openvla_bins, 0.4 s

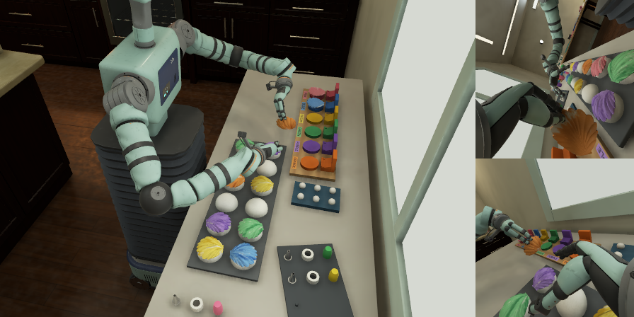R 92 -48 1299, -15 -22 96, 99 -7 14, 81, tips 13 -13 101, 17 89 104, 3 93 104. L 170 -156 1394, 21 97 15, 38 -22 90, 0, tips 12 -33 105, 18 -44 106, 3 -46 105. Base. Camera 1811, -1 -75 -66

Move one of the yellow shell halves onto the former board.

92 178 70 77 132 93 255 128 128 128 128 128 128 128 128 128 139 149 112 185 183 131 0 128 128 128 128 128 128 128 128 128 128 128 128
